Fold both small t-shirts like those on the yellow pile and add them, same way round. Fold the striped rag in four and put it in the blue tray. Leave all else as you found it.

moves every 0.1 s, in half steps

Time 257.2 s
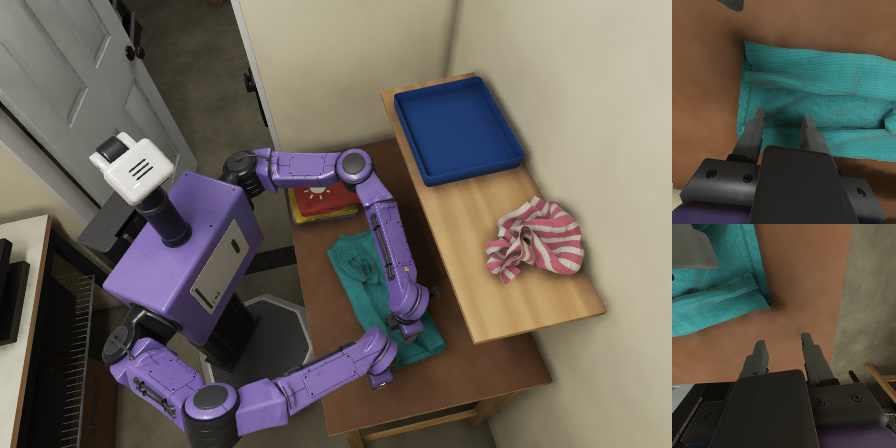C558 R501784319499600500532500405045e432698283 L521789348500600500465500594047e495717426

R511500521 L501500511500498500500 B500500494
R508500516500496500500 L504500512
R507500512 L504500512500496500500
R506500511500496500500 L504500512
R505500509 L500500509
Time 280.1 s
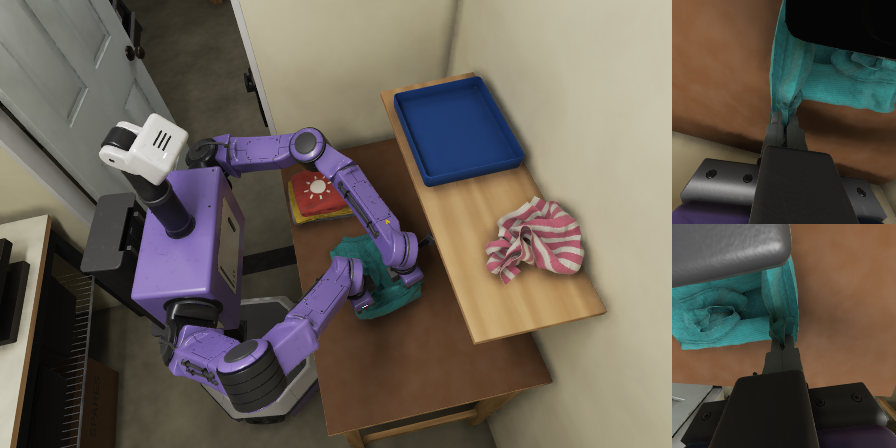C558 R497776363518598509542500409004e452678296 L527774377518598509458499591007e468711439

R496500480 L498500474500506500500 B500500507
R496500484500504500500 L499500478 B500500505
R497500486 L500500482499504498500 B500500503
R498500488e498504488 L500500487
R498498492500502500500e499504489 L499500489
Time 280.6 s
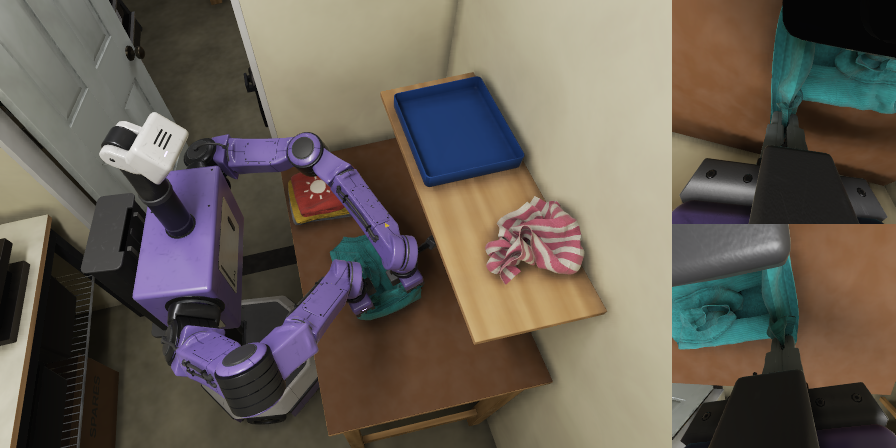C558 R496776361518598509541500409004e451677294 L527774374519598509459500591007e466711436

R497498495 L498500492500502500500
R497500495 L499500494
hold
hold
hold
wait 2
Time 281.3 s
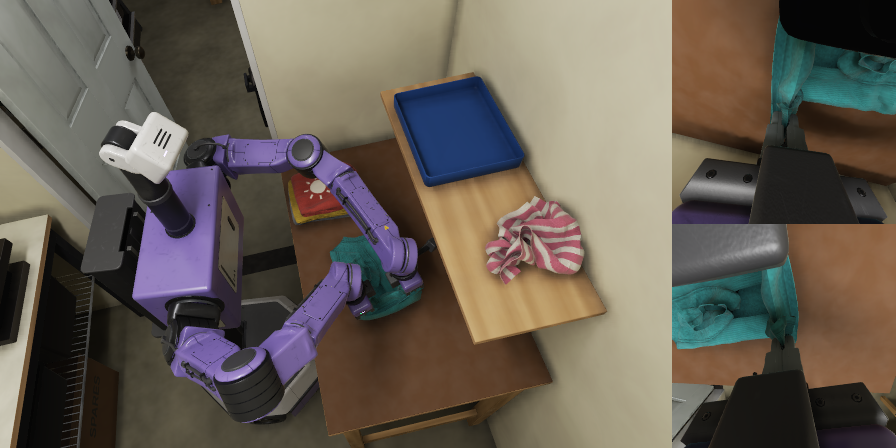C558 R496776359518598509540501408004e451678293 L527774373519598508460500592007e466711435

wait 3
Le498490496
Le492470489
Le485456481
Le482452475
L499498498e480454470
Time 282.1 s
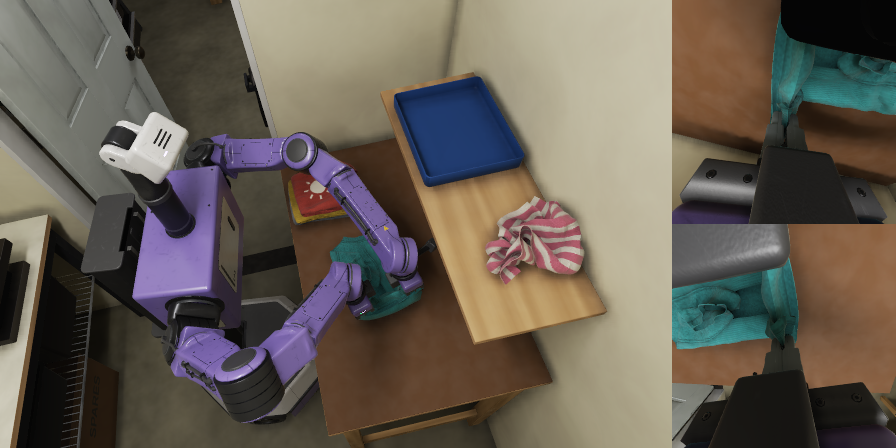C558 R496776359518598508540501408004e451678293 L527774373519598508460500592007e464705432

Le477456469
Le480466472
hold
hold
hold
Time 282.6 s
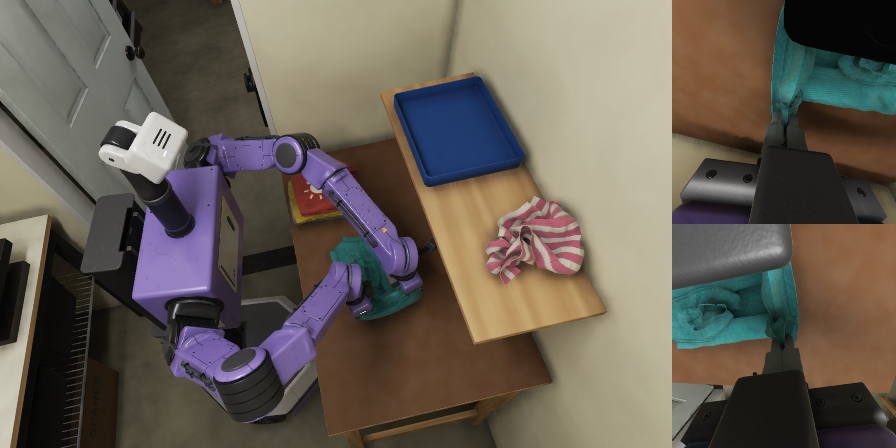C558 R496776359518598509540501408004e451678293 L527774373519598508460500592007e461699427

hold
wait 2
Re506518486
Re513542466
Re519562451
Re521570450
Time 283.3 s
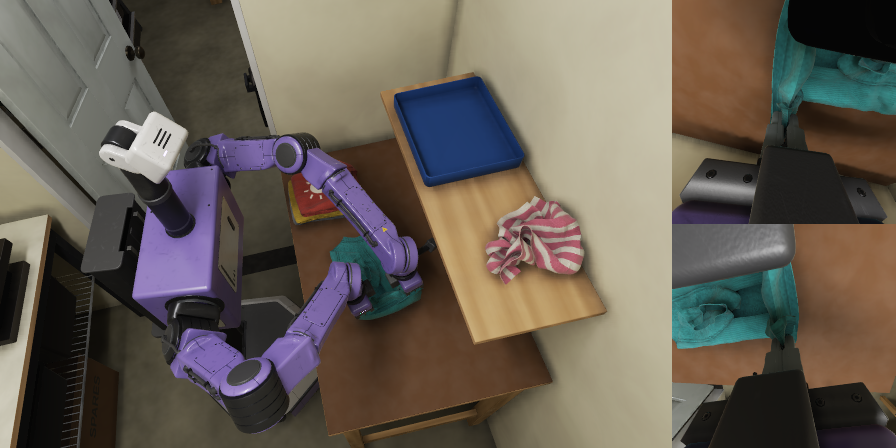C558 R496776360518598508540501408004e453683288 L527774373519598508460500592007e461699427

Re519574456 L500500500
Re518574461
R499500503e515562474 L498500505
R496498509497500499500e513530495 L497498511497500499500
R492498520496500497500e515504515 L493498522
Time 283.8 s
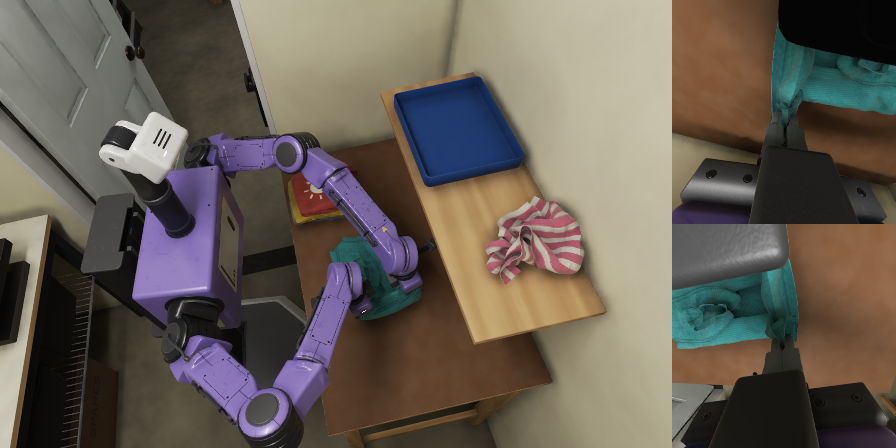C558 R496776360518598508540500408004e457697281 L527774373519598508460500592007e461698428

R487498532495500498500 L487496532495500498500
R485498540492498498500 L483496541492498498500
R483496541492498498500 L481496544492498498500
R483496541492498498500 L482496543492498498500
R483496541494498497500 L481496542493500499500
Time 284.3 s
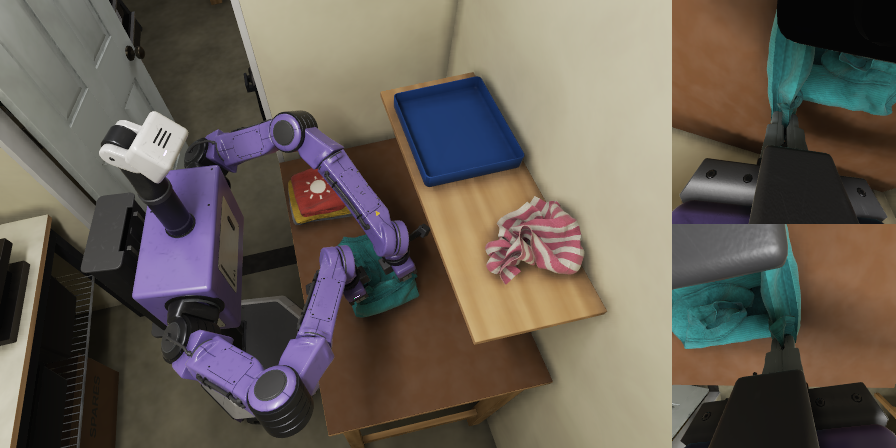C558 R493775368520598503541494409004e461693290 L523773382521598503459506591007e460691439

R483498541492498498500 L483498541493500499500
R483498541492498498500e517484552 L484498542492498498500
R484500538490500498500e516486555 L484500542490498498500
R484504538488500499500e516488560 L481504542488498499500
R484508538486500499500e515486567 L482508539487500500500
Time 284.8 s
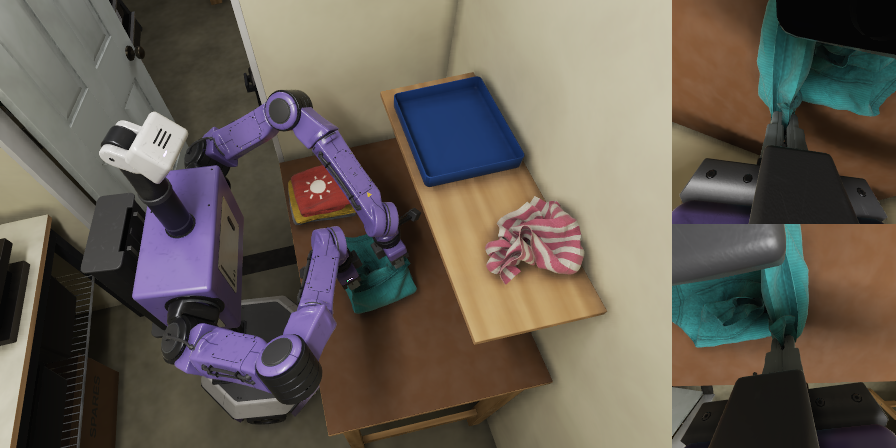C558 R489775377521598496541487410004e465689302 L519773391522598496459513590007e457686451

R484510538486498499500 L482510539484500500500
R483510536486500499500 L483512541484500500500
R483510536486500499500 L483512541484500500500
R483510536486500499500 L482510539487500500500
R483510536484500500500 L482510539487500500500
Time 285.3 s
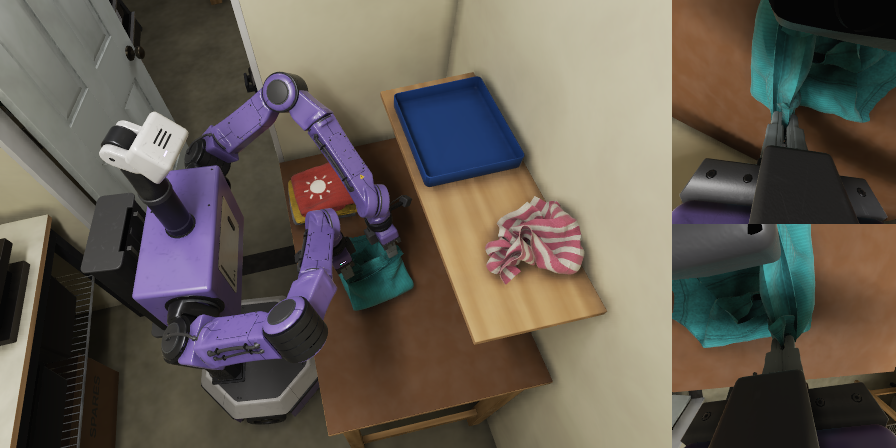C558 R486777385522596485541477412004e467686319 L516776400522596485459524588007e454685465

R483512536484500500500 L483512536487500500500
R486516533484500500500e503508569 L485518535484500500500
R486520530484500500500 L487522534482500500500
R486522530484500500500 L486526533482500500500
R486524530484500500500 L486526533484500500500
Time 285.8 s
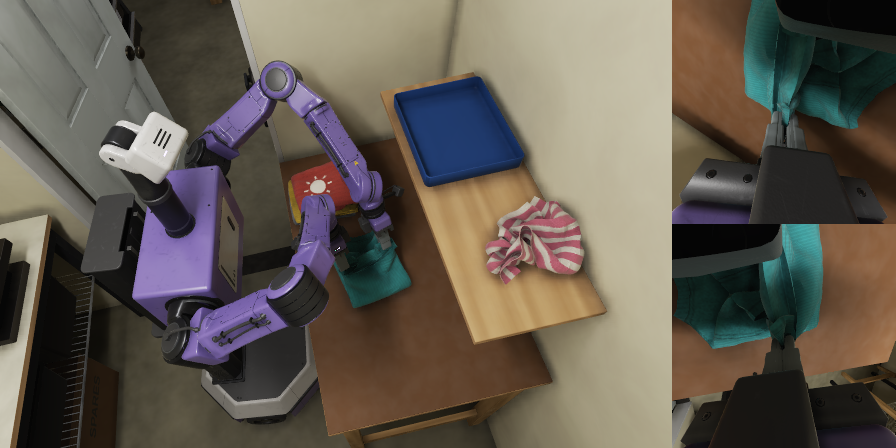C558 R482781392522594473541466415004e467687335 L512780408522594473459534585007e451689478

R486524530484500500500e497522567 L484526534484500500500
R487520527484500500500e501528556 L486524530484500500500
R489516522487500500500 L490518524486500499500
R492512515491500500500 L493514517
L496506509496500500500
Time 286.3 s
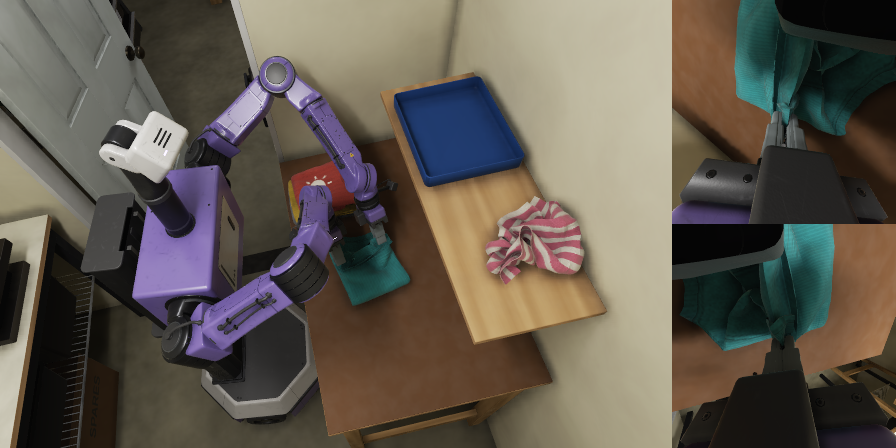C558 R480786398522590463541457420004e467692347 L509785414523590463459544580007e447694488

R498502501499500498500
hold
hold
hold
R497506504496502500500 L498508505497500499500
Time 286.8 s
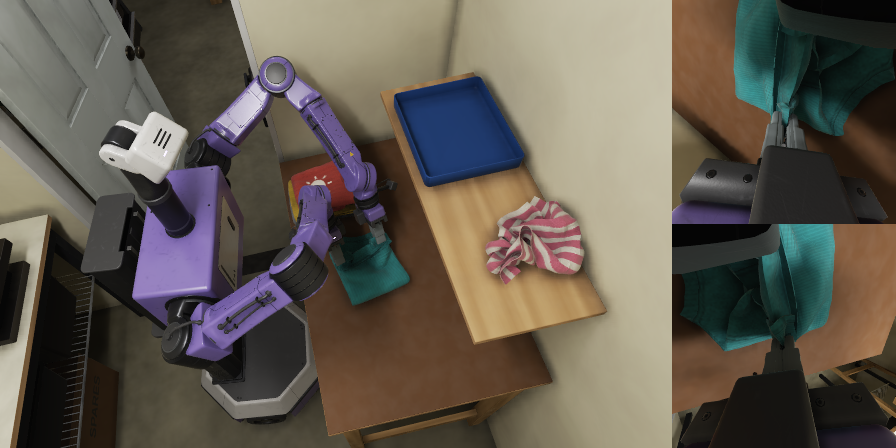C558 R479786398523590462541456420004e466692348 L509785414522590462459544580007e447695489

R498512508492502502500 L496514509494500501500
R495518512490502503500 L493520513492502502500
R494518514490500503500 L494522514490502503500
R493520513490500503500 L494522514489502501500
R494518510492502502500 L493520513491500500500
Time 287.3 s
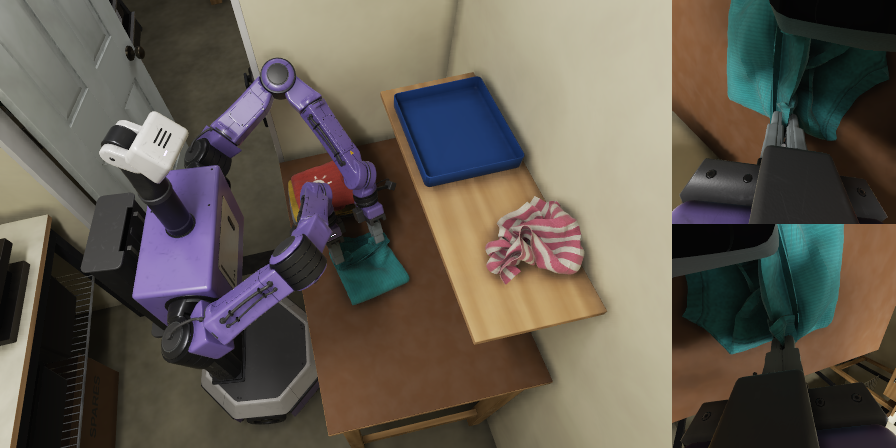C558 R478790401520587456541451423004e465696354 L508790417521587456460549577007e446700494

R497512506494502501500 L496512509
hold
hold
hold
hold
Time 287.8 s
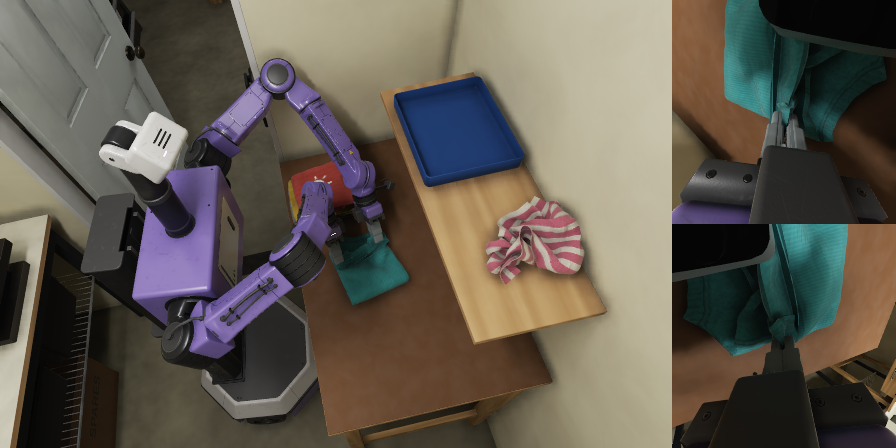C558 R478791402520587454540450423004e465697357 L507791418521587455460550577007e445702495

hold
L500500500498500501500
hold
R500498500504500500522 L499498498503502501519
R498496501511502499500 L499496498509504500500
R498490501518504500500e514490463 L499490498517504502500
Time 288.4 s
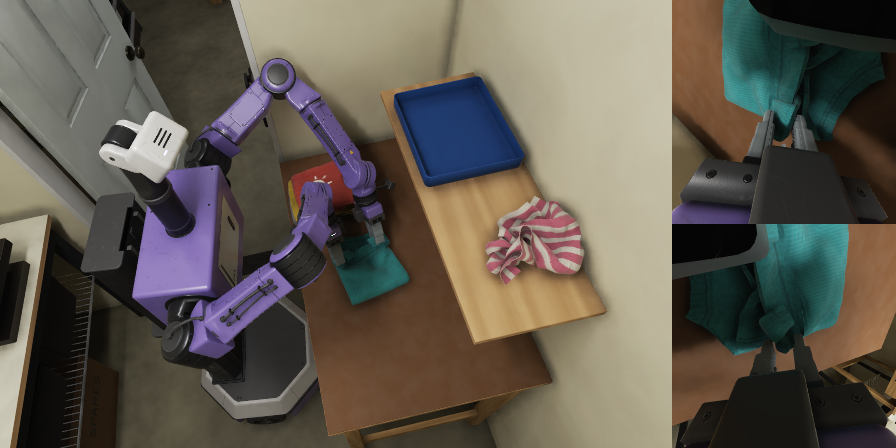C558 R478791402520588457540453421026e465697355 L507790418520588457461548579026e445701495

R497484499525502505500 L499486498525502505500
R501478497529500507500 L500480496532500508500
R503476494532498510500 L502478495532500510500
R504476491532500510500 L502474492532500510500
R504474491531500511500e518500411 L504474491531500511500
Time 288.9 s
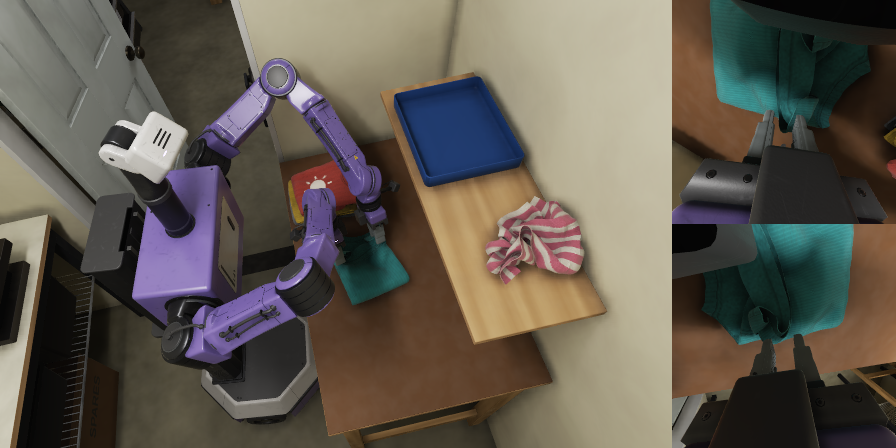C558 R478786401514597479542475413026e469694340 L508786417514597478459526587026e450691483

R505476488528500510500 L504476486529500512500
R506478486526500511500 L506478486528500510500
R508484482525500509491 L507484483525500509490
R509490479523500508500 L509490479523500508500
R510496476521500509493 L510496476521500509494
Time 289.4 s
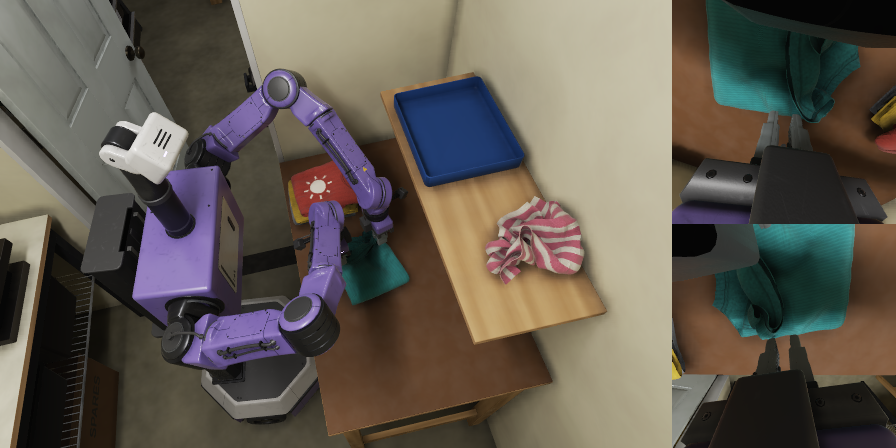C558 R480782397507600499543496410009e472695322 L509782413506600498457504590010e454687468

R511498474518500508500 L512498476520500508500
R509500479515500508500 L509498479515500508500
R505500488 L504498486
hold
hold
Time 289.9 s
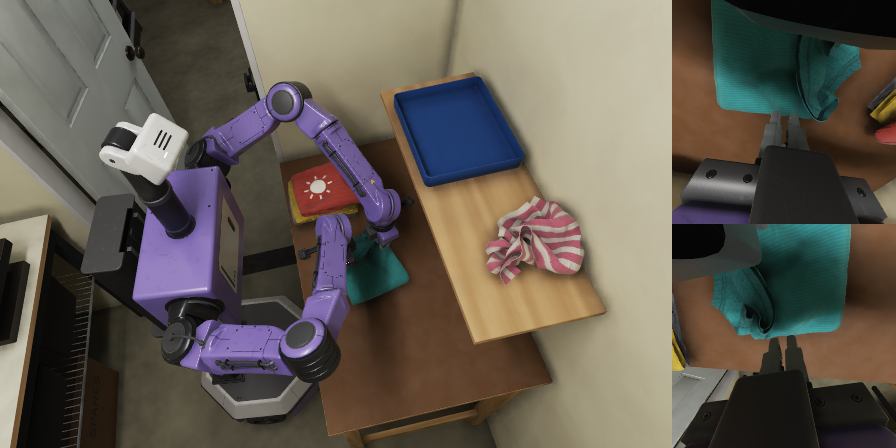C558 R481782394503600507543505410010e472698312 L511782410502600507457495590010e457687459

L499500503
hold
R501504497501500502500 L501504497503500501500
R503510496505500504500e505518488 L499510498504502503500
R504520498506502508491e508528485 L497522499507502505490
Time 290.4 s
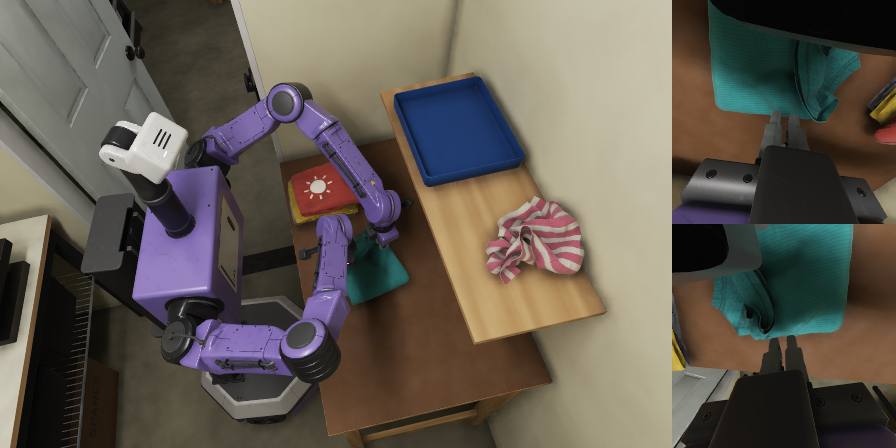C558 R482783394501600508543507410010e472699311 L510783410501600508458493590008e457688458

R505530497509504509500e508536477 L496532500509502509500
R506536499509504509500 L496540500509502509500
R504540498506502508500 L496540502507502505500
R501540502 L497542504504502503500
R499542503 L496540505
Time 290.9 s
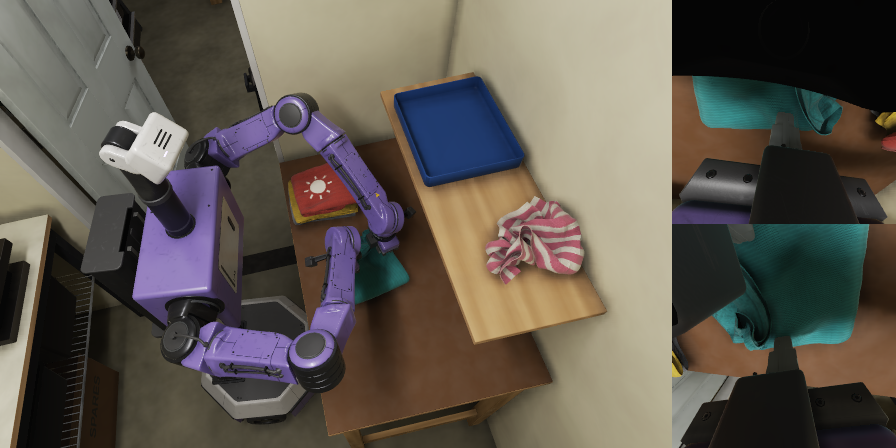C558 R482791394496599513540514410000e474706309 L510791410496599513460486590000e461692454

R500538504 L496538505
R499530503 L497530504
R499520503 L498520501
R500510500e503512496
L498502501e502504504
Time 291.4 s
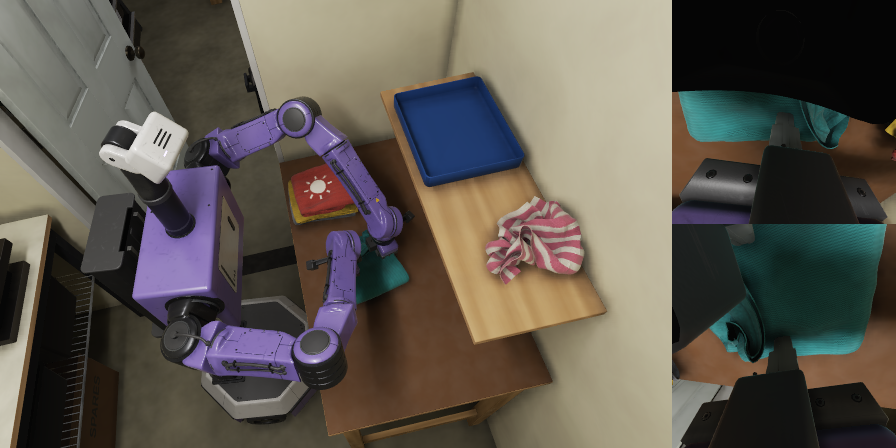C558 R482797394496599513541514410000e475709310 L509797411496599513460486591000e462695453

Le503506505
hold
hold
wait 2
L500500500
R498502501 L500502500
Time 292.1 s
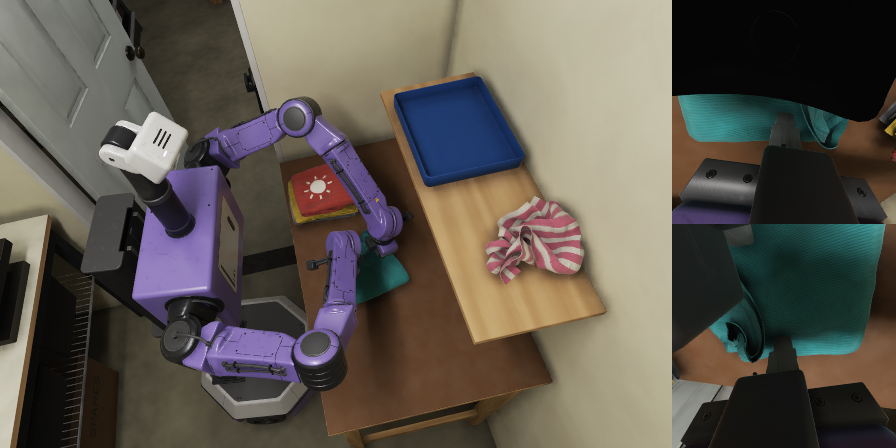C558 R482797394496599513540514410000e475710310 L509797411496599513460486591000e462696454

L500504500
L500506500
hold
R500502500 L500504500
L500504500
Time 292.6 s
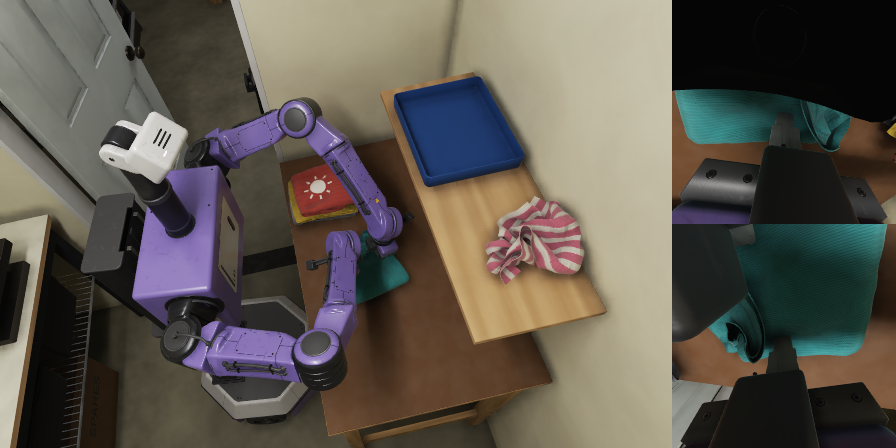C558 R482797394496599513541514410000e475710310 L509798411497599513460486591000e463697454

R500504500500500500518 L499504503500500500518
R498502505 L497502506
R496500509500500500532 L495500512500500500526
R494498514 L494498514
R492496515500500500514 L492496515500500500514
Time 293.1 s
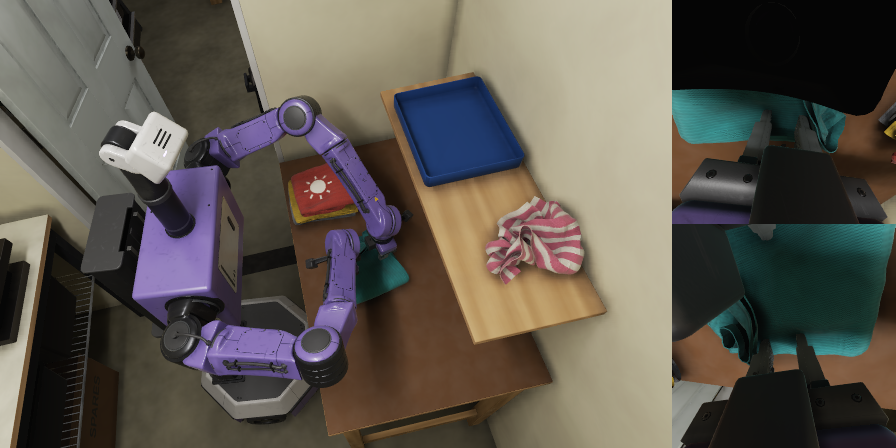C558 R482797396496599513540514410032e476710311 L509798413497599513460486591032e462696455

R493496517 L492496515
R492496515500500500516 L492498515500500500516
R493498517 L493500517
R492500518500500500516 L492502518500500500516
R492500518 L492502520
